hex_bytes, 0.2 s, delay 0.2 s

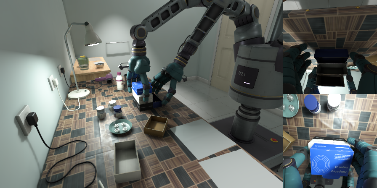R -25 365 808, -3 100 -1, -40 0 92, 145, tips 0 -91 231, 37 78 235, 0 82 234, -37 79 234. L 101 407 854, -54 83 -13, 27 2 -96, 161, tips 0 96 232, 37 -99 234, 0 -93 235, -37 -93 235. Camera 453, -2 42 91, 100 4 0

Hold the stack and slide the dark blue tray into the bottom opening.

8008008008008008005BD80080080080080080080080080080080080081668E7CE8DE7AF721339800800800800800800800800800800800800
